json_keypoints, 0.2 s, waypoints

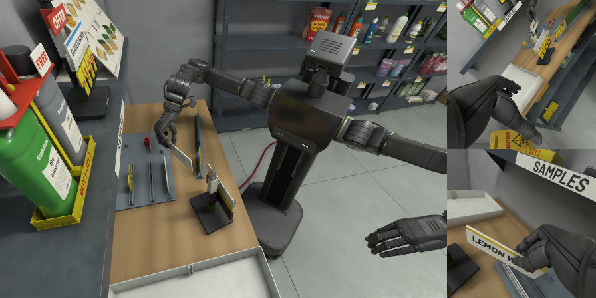R 520 -318 1078, 8 35 -93, 98 -22 0, 0, tips 12 31 104, 20 43 106, 5 43 105, -9 35 48, -18 34 43. L 482 340 1148, 1 0 -100, -55 84 0, 81, tips 13 10 103, 18 -89 104, 3 -90 105, -11 -90 102, -24 -88 86. Base. Camera 885 118 1609, -61 -37 -70, -58 81 7
{"right": {"points": [510.6, -359.7, 1190.5, 510.2, -315.7, 1078.4, 529.7, -320.0, 1078.4], "thumb": [12.3, 30.5, 104.3], "index": [19.7, 42.5, 105.6], "middle": [5.1, 42.8, 105.3], "ring": [-8.6, 34.6, 47.5], "little": [-17.9, 34.3, 43.4]}, "left": {"points": [481.4, 339.4, 1267.6, 454.6, 382.1, 1147.6, 509.5, 297.8, 1147.6], "thumb": [12.6, 10.4, 103.3], "index": [17.7, -89.0, 104.3], "middle": [3.3, -89.5, 105.2], "ring": [-10.5, -90.1, 102.1], "little": [-23.6, -87.9, 85.7]}, "base": [0.0, 0.0, 0.000]}

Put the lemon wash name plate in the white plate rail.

{"right": {"points": [508.0, -355.1, 1191.5, 507.0, -309.6, 1080.0, 526.6, -313.5, 1080.0], "thumb": [13.6, 42.2, 100.2], "index": [17.9, 35.8, 103.0], "middle": [4.7, 38.2, 103.0], "ring": [-8.3, 34.2, 48.1], "little": [-17.5, 34.4, 43.4]}, "left": {"points": [481.4, 339.5, 1267.7, 454.6, 382.0, 1147.7, 509.4, 297.7, 1147.7]}, "base": [0.1, 0.0, 0.000]}
